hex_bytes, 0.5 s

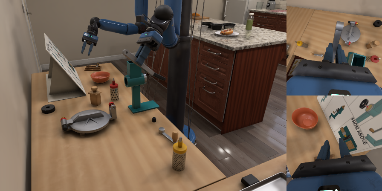R -371 391 1402, -23 71 -67, -93 -37 -8, 32. L -21 270 834, -46 70 -54, -54 26 80, 15. Base. Camera 532, 0 45 89, 100 1 0

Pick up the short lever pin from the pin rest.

5F46F375295A7998EDAA0800800800800800800FFF800800800
